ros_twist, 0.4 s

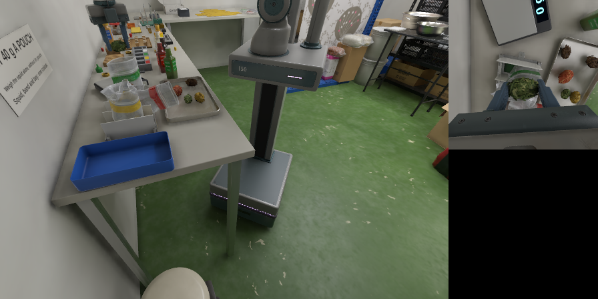R 369 -470 1033, 0 -1 -100, -87 49 0, 51. Base. Camera 938 191 1236, -69 -30 -66, -40 92 0

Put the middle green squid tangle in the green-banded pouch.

twist: {linear: {x: 0.067, y: 0.127, z: 0.010}, angular: {x: -0.01, y: 0.00, z: 0.52}}
gripper: {position: 0.049}
cmd_vel: {linear: {x: 0.000, y: 0.000}, angular: {z: 0.000}}
